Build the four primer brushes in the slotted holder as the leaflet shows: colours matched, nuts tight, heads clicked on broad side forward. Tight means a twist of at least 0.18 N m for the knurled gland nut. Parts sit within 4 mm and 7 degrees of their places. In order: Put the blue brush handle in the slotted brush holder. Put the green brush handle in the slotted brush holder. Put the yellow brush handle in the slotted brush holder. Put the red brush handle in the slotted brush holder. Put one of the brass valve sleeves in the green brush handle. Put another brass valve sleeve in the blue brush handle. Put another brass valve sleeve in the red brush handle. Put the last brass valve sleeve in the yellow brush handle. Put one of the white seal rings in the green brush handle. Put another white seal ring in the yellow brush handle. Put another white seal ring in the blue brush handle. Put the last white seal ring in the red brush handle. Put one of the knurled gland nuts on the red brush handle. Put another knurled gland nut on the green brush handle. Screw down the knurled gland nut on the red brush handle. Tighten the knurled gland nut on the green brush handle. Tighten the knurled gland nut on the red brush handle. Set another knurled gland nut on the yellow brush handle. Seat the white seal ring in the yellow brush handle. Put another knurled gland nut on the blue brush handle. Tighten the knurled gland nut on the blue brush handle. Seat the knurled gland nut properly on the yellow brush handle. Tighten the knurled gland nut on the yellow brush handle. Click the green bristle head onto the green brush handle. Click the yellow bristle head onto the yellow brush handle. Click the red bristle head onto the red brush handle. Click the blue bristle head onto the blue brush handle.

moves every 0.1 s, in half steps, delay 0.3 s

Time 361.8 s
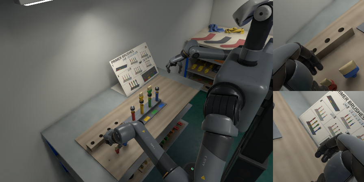C539 R558674521500600500404500527055t516510624i527582624m506582624r487540567e668637496 L459698383500600500576500435031t517477623i526430625m506430624r487459566e542656306

L502524500i500505500m500504500
L500512500t500497500i500505500m500504500
Lt500497500i500505500m500504500
Lt500497500i500505500m500504500
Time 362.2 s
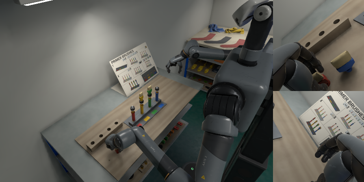C539 R558674521500600500404500527055t516510624i527582624m506582624r487540567e668637496 L459705383500600500576500435022t517474623i525436625m506435624r487459566e544658307

Lt500497500i500505500m500505500
Lt500497500i499505500m500505500
L500496500t500496500i499506500m500505500
L500484500500502500500t500501500i500501500m500501500
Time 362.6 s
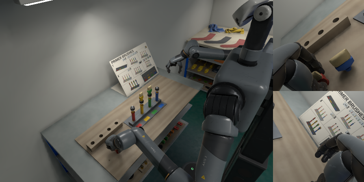C539 R558674521500600500404500527055t516510624i527582625m506582624r487540567e668637496 L459706383500600500576500435013t517471623i525442625m506440624r487459566e544658307

L500468500t501489497i500506498m500504498r500500499
L502442502t502477492i499511495m500509495r500500497
L505418507t504469487i499515493m500513493
L512406521t504471488r500500497
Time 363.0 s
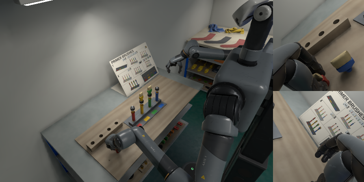C539 R558674521500600500404500527055t516510624i527582624m506582624r487540567e668637496 L459702383500600500575500434010t517470623i524444625m506443625r487459566e543657306

L519404536t504471488i499517493m500514493r500500497
L528410552
L534420566r500500497
L538434577498502500500
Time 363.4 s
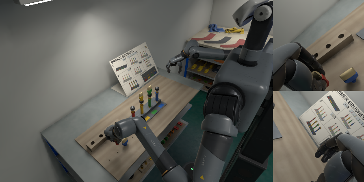C539 R558674521500600500404500527055t516510624i527582624m506582624r487540567e668637496 L462683387500600500575500434007t517467623i524444625m506443624r487459563e538654306

L542446586r500500497
L543458592
L544468596
L541476600502502500500r500499498
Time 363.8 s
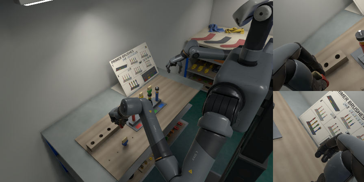C539 R558674521500600500404500527055t516510624i527582624m506582624r487540567e668637496 L470668404500600499575500434007t517467623i524444625m506443624r487459559e526654314

L538482599
L530492583
L520498563r500498499
L510500534
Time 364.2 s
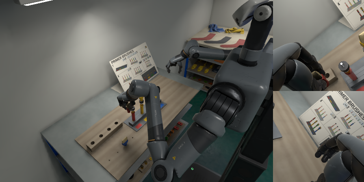C539 R558674521500600500404500527055t516510624i527582624m506582624r487540567e668637496 L479663425500600500575500433007t517467623i524444625m506443624r487459557e515655330

hold
hold
hold
hold
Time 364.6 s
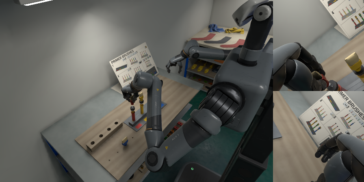C539 R558674522500600500404500527055t516510624i527582624m506582624r487540567e668637496 L481662434500600500575500433007t517467623i524444625m506443624r486457556e512656338

hold
L504508503504498499500
L504516503508498500500
L502516500
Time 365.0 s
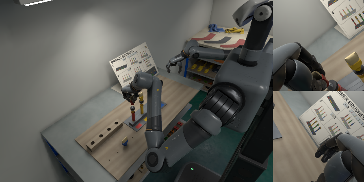C539 R558674521500600500404500527055t516510624i527582624m506582624r487540567e668637496 L481662434500600500574500433007t517467623i524444625m506443624r486457556e512656338

L498512500
L496510501
L496510501
L498510500
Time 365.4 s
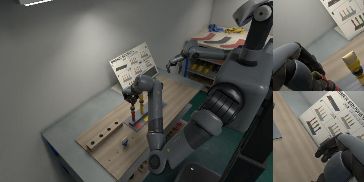C539 R558674521500600500404500527055t516510624i527582624m506582624r487540567e668637496 L482665435500600504575503434007t517467623i524444625m506443624r486457556e514657336

L500508500
L500506498
hold
hold
